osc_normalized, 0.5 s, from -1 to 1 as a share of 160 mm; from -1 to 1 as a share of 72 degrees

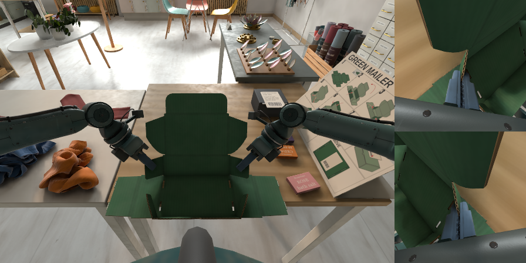R 472 -136 46, -12 53 -84, 70 -56 -45, 2. L 470 140 55, -6 -49 -87, -64 -65 41, 2. Base. Head 0 43. Camera 111 0 528, 73 0 -68, 0 -100 0

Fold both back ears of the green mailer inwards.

[-0.095, 0.093, 0.040, -0.180, -0.078, -0.315, 1.00, -0.106, -0.157, 0.034, 0.262, -0.073, 0.456, 0.99, 0.000, 0.000, 0.000, 0.000, 0.000]
